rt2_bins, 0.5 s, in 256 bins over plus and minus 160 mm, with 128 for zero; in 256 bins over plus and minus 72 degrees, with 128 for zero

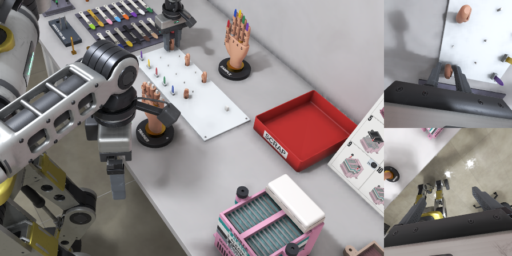R 296 -274 1157, 0 0 -100, 0 -100 0, 110. L 451 520 827, 0 0 -100, -89 -45 0, 32. Base. Camera 334 -767 1758, 11 68 -72, 99 -10 6

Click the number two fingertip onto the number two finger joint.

0 128 128 128 128 128 128 0 128 128 130 128 128 128 255 128 128 128
